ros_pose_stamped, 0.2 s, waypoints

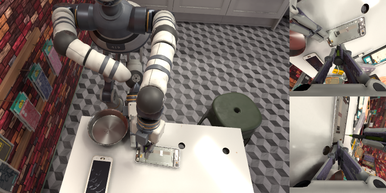R 579 156 23, 82 11 -56, 55 8 83, 0. L 628 193 91, 15 0 -99, 39 92 6, 10. Camera 891 196 745, -59 -3 -81, -8 100 2
right_pose: {position: {x: 0.5792, y: 0.1559, z: 0.0234}, orientation: {x: 0.578, y: 0.666, z: 0.355, w: 0.311}}
right_gripper: {position: 0.0000}
left_pose: {position: {x: 0.6278, y: 0.1931, z: 0.0909}, orientation: {x: 0.203, y: 0.976, z: 0.013, w: 0.075}}
left_gripper: {position: 0.0103}

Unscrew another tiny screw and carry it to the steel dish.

right_pose: {position: {x: 0.5792, y: 0.1560, z: 0.0204}, orientation: {x: 0.579, y: 0.667, z: 0.352, w: 0.309}}
left_pose: {position: {x: 0.6281, y: 0.1935, z: 0.0908}, orientation: {x: 0.437, y: 0.896, z: 0.030, w: 0.070}}
left_gripper: {position: 0.0003}
